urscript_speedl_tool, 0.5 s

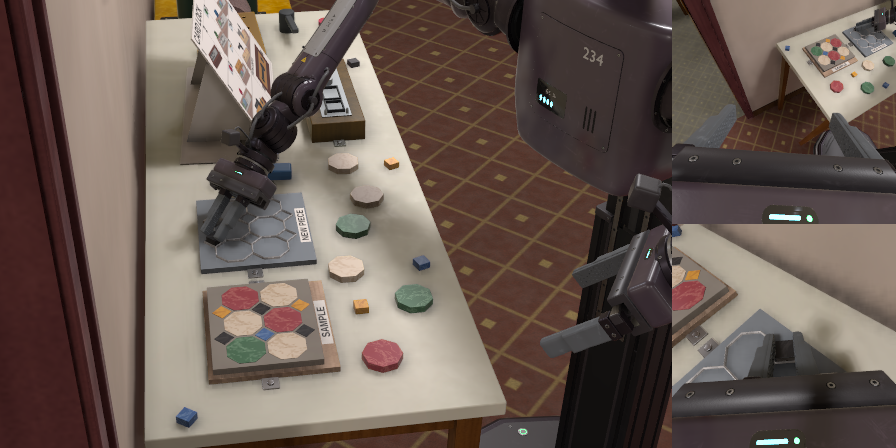R -207 1036 1469, -48 60 -64, -80 0 60, 21. L 242 671 817, -66 68 32, 43 -1 90, 110. Base. Camera 1920, 0 57 82, 100 0 0

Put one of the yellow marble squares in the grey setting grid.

speedl(in_tool([0.006, 0.000, -0.004, 0.00, 0.00, 0.00]), a=5) # right
rq_move(172) # right
speedl(in_tool([0.000, 0.000, 0.000, 0.00, 0.00, 0.00]), a=5) # left
rq_move(0) # left
set_base([0.000, 0.000, 0.000])
